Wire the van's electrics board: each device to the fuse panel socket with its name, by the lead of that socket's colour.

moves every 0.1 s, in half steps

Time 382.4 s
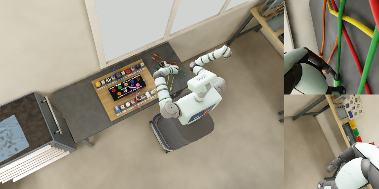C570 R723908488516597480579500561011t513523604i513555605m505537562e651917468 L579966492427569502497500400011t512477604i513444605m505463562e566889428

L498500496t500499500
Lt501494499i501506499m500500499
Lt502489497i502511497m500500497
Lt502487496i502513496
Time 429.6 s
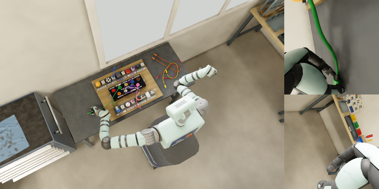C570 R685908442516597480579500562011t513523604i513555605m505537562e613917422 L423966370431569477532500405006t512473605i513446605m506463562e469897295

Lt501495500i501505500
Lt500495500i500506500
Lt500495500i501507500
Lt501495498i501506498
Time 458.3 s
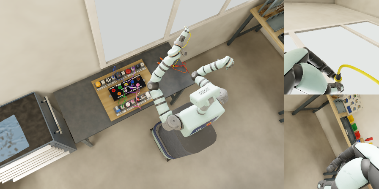C570 R725908464516597480579500562011t513523604i513555605m505537562e653917444 L602802479532528591480595477002t513471604i513451606m505462553e551866398

L504498445500500500500t504477490i504522490
L503496446t504476490i505524489
L503496452t504476489
L504498457
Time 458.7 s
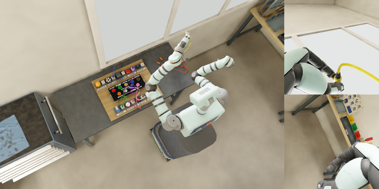C570 R725908464516597480579500562011t513523604i513555605m505537562e653917444 L603802468531528591480595477001t513471604i513452606m505462553e547868396

L501498469t503479492i504520491
L502496480t502486495i502514495
L501496490t502488496i502511496
hold
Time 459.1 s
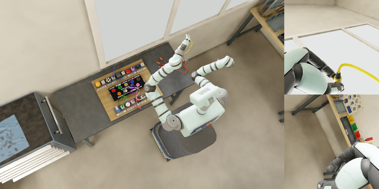C570 R725908464516597480579500562011t513523604i513555605m505537562e653917444 L603802464531528591480595477002t513471604i513451606m505462553e545869395

Li502512496
hold
hold
hold
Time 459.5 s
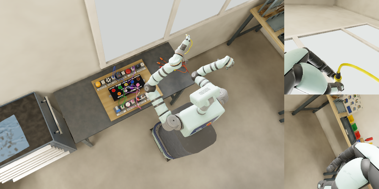C570 R725908464516597480579500562011t513523604i513555605m505537562e653917444 L603802464532528591480595477002t513471604i513451606m505462553e545869395

hold
hold
hold
hold
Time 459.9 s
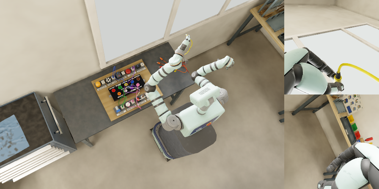C570 R725908464516597480579500562011t513523604i513555605m505537562e653917444 L603802464532528591480595477002t513471604i513451606m505462553e545869395

hold
hold
hold
hold
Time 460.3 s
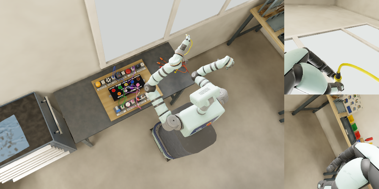C570 R725908464516597480579500562011t513523604i513555605m505537562e653917444 L603802464532528591480595477002t513471604i513451606m505462553e545869395

hold
hold
hold
hold
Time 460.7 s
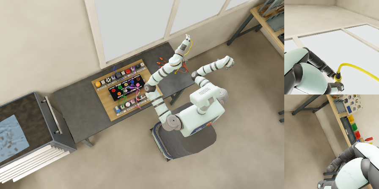C570 R725908464516597480579500562011t513523604i513555605m505537562e653917444 L603802464532528591480595477002t513471604i513451606m505462553e545869395

hold
hold
hold
hold
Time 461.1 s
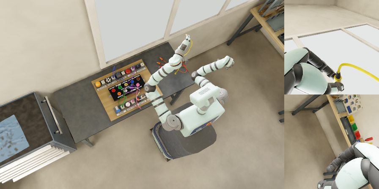C570 R725908464516597480579500562011t513523604i513555605m505537562e653917444 L603802464532528591480595477002t513471604i513451606m505462553e545869395

hold
hold
hold
hold
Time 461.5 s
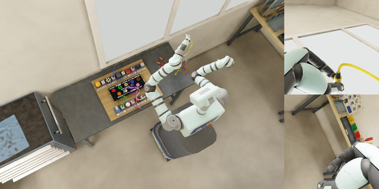C570 R725908464516597480579500562011t513523604i513555605m505537562e653917444 L603802464532528591480595477002t513471604i513451606m505462553e545869395

hold
hold
hold
hold
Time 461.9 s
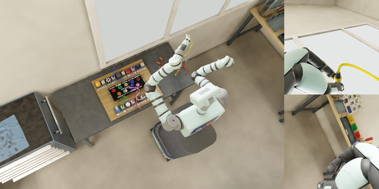C570 R725908464516597480579500562011t513523604i513555605m505537562e653917444 L603802464532528591480595477002t513471604i513451606m505462553e545869395

hold
hold
L482506487
L461518475
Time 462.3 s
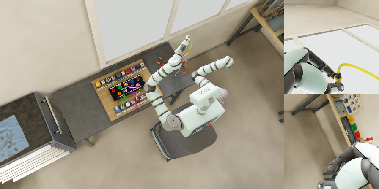C570 R725909464516597480579500562011t513523604i513555605m505537562e653917444 L602803463532528591480595477002t513471604i513451606m505462553e544870395

L434532462
L417544452t502486495i503515494
L410552451493498502500t502484494i503518493
L412556458487496505500t502481493i503519492
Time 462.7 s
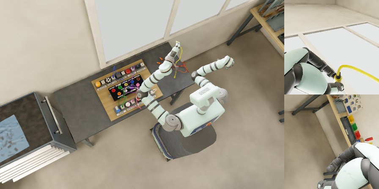C570 R725908464516597480579500562011t513523604i513555605m505537562e653917444 L585813455531530590480595475002t513471604i513451606m505462553e530879384

L419566470478496507500t503479491i504521491e441528431
L429578486471494506500t503477490i504523490
L439586504468492503500t503476490i504524489
L450592519466490502500
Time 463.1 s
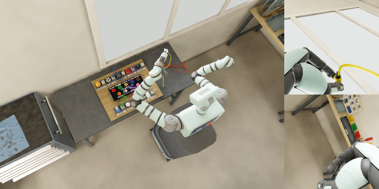C570 R725908464516597480579500562011t513523604i513555605m505537562e653917444 L569831451525548584478587457001t513470604i513451606m505462553e519885370

L460596532466490499500
L468596538466488496500
L469596543466486490500
L469596543467486486500
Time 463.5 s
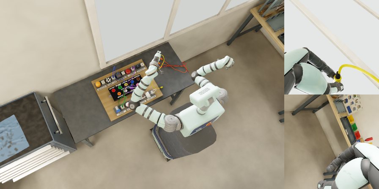C570 R725908464516597480579500562011t513523604i513555605m505537562e653917444 L560854460521568571486574434001t513470604i513451606m505462553e517889367

L471596541468486485500
L468596541469484483500
L468596541471482479500e518534516
L468598541472482474500
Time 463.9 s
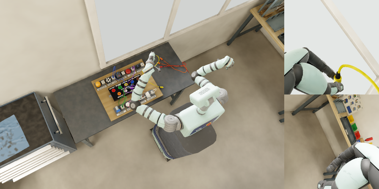C570 R725908464516597480579500562011t513523604i513555605m505537562e653917444 L553876469524580555504556417001t513470604i513451606m505462553e520896369

L468600541475480471500
L468600541477478471500
L468598541479476470500
L468598538481476467500
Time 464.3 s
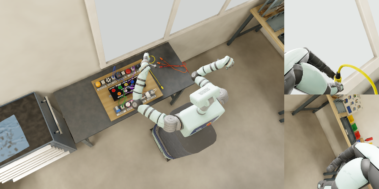C570 R725908464516597480579500562011t513523604i513555605m505537562e653917444 L546900479535583544528536411001t513470604i513451606m505462553e524903372

L468600538484474464500
L468600538487472464500
L470602533490470464500
L474600528491472465500
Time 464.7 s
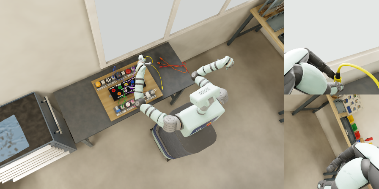C570 R725908464516597480579500562011t513523604i513555605m505537562e653917444 L539923487548576544553514416001t513470604i513451606m505462553e531911376

L483584519494478473500
L491566510499484483500
L497542503
L499524499500496497500t503483494i503518493
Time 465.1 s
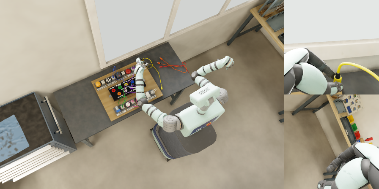C570 R725908464516597480579500562011t513523604i513555605m505537562e653917444 L537938491554570547564503423001t513470604i513451606m505462553e536916378

L500510497t502489496i502512496
hold
Lt502488496
hold
hold
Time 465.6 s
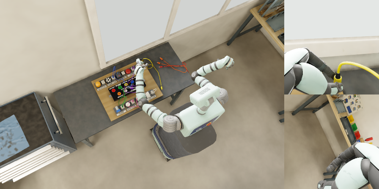C570 R725908464516597480579500562011t513523604i513555605m505537562e653917444 L537940491554569548564503424002t513471604i513451606m505462553e537917378

hold
hold
L501494499
hold
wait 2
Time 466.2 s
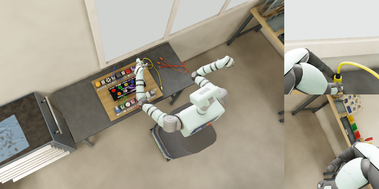C570 R725908464516597480579500562011t513523604i513555605m505537562e653917444 L537940491554569548564503424002t513471604i513451606m505462553e537917378

L500510497501500499500
L500524497503500497500
L500534497503500497500
L500536497503500497500
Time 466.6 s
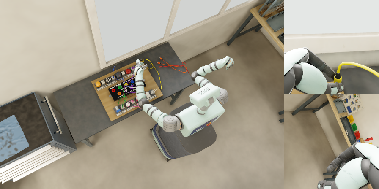C570 R725908464516597480579500562011t513523604i513555605m505537562e653917444 L536944491555568549564503424002t513471604i513451606m505462553e538919378

L500530497
L500518497
L501510499
L503508497
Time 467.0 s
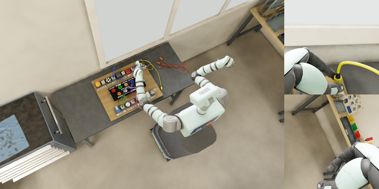C570 R725908464516597480579500562011t513523604i513555605m505537562e653917444 L536951491556567549564502424002t513471604i513451606m505462553e540920379

L503506497
L501506496
Lt502487495i503514495
Lt502484494i503516494
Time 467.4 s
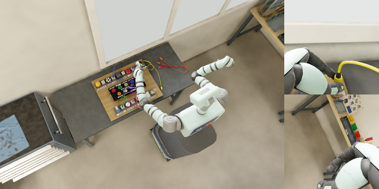C570 R725908464516597480579500562011t513523604i513555605m505537562e653917444 L536952491556567549565503424002t514471604i514451606m505462553e541921379

Lt502482494i503518493
Lt501481492i502521491
Lt502479491i501523489
L501496499501500499500t502476490i499525488
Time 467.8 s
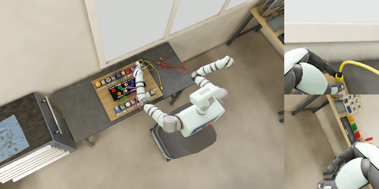C570 R725908464516597480579500562011t513523604i513555605m505537562e653917444 L536952491556567549564502424001t514470604i516451607m505462553e541921379

Lt503477490
Li504525488
hold
hold
